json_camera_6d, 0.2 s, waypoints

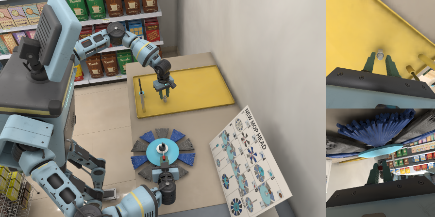R 5 238 1157, -6 -44 90, -100 9 -2, 13. L 7 -75 1477, 5 69 72, -89 35 -28, 30. Base. Camera 1073, -5 -69 -73
{"right": {"position": [0.005, 0.238, 1.157], "rotation": [0.076, 0.894, 0.441, -0.996, 0.093, -0.017], "gripper": 0.013}, "left": {"position": [0.007, -0.075, 1.477], "rotation": [0.450, 0.630, -0.633, -0.892, 0.354, -0.282], "gripper": 0.030}, "base": [0.000, 0.000, 0.000]}

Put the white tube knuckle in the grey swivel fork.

{"right": {"position": [0.004, 0.237, 1.157], "rotation": [0.076, 0.894, 0.441, -0.996, 0.093, -0.017], "gripper": 0.007}, "left": {"position": [0.008, -0.075, 1.477], "rotation": [0.449, 0.630, -0.634, -0.892, 0.354, -0.281], "gripper": 0.007}, "base": [0.000, 0.000, 0.000]}
